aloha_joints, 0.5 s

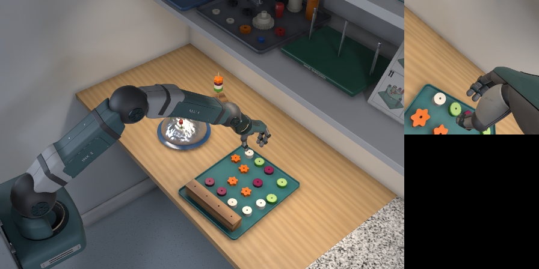R joints 4 52 74 16 0, 776 -32 106, 2 0 -100, 100 -7 2, 39, tips 15 20 125, 21 74 125, 4 74 126. Torso joints 676. Camera -37 -920 1316, 40 59 -70, 82 -57 -1
[0.066, 0.907, 1.288, 0.284, 0.002, 0.41, 0.015, 0.020, 0.125, 0.021, 0.074, 0.125, 0.004, 0.074, 0.126, 0.676]

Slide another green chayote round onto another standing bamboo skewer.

[0.207, 1.095, 1.061, 0.318, 0.001, 0.41, 0.015, 0.020, 0.125, 0.021, 0.073, 0.125, 0.004, 0.075, 0.126, 0.676]
